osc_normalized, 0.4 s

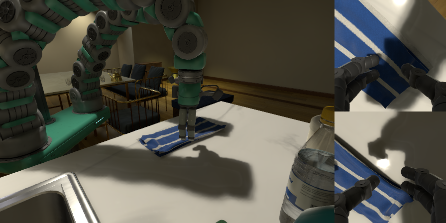R 667 -229 976, -1 5 -100, -5 -100 -5, 30, tips 0 -24 145, 12 23 147, -12 23 147. L 662 -51 975, 1 -5 -100, 6 100 -5, 30, tips 0 24 146, 12 -23 146, -12 -23 147. Camera 693 -691 1211, -17 92 -35, 98 18 -2

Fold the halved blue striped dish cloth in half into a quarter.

[0.043, 0.346, -0.068, -0.040, 0.073, -0.843, 0.52, 0.000, 0.000, 0.000, 0.000, 0.000, 0.000, 0.000, 0.000, 0.000, -0.324, -0.109, -0.071, 0.024, -0.076, -0.843, 0.51, 0.000, 0.000, 0.000, 0.000, 0.000, 0.000, 0.000, 0.000, 0.000]
